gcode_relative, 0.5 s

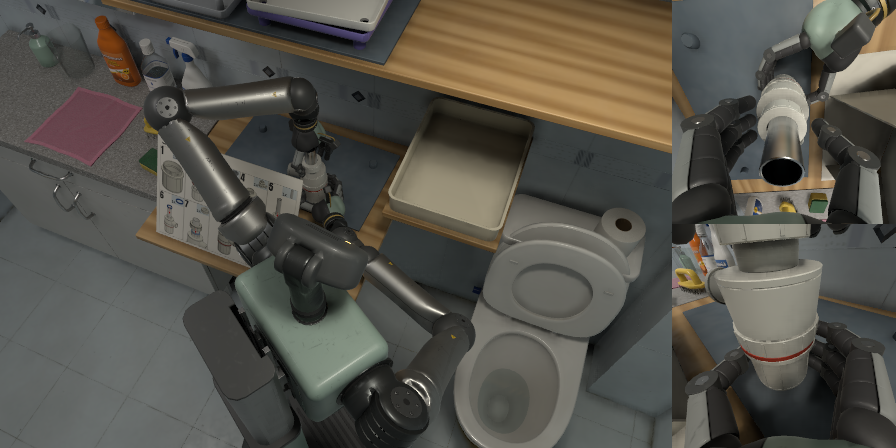R 332 446 46, 25 94 -22, 97 -26 2, 61, tips 0 -44 145, 23 37 147, 0 34 146, -23 34 146. L 326 453 159, 1 0 -100, -94 -35 -1, 65, tips 0 42 145, 23 -40 147, 0 -40 147, -23 -40 147. Base. Camera -128 -430 1339, 28 48 -83, 83 -56 -4

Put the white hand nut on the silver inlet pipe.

T1 G91 G1 X-0.1 Y-0.3 Z0.2 A0.0 B0.0 C0.0 S45.4
T2 G91 G1 X-0.1 Y-0.2 Z-0.3 A-0.2 B0.1 C12.2 S64.5
T2 M100 (thumb) 0.0 -1.2 -0.3
T2 M100 (ring) 0.0 1.2 0.0
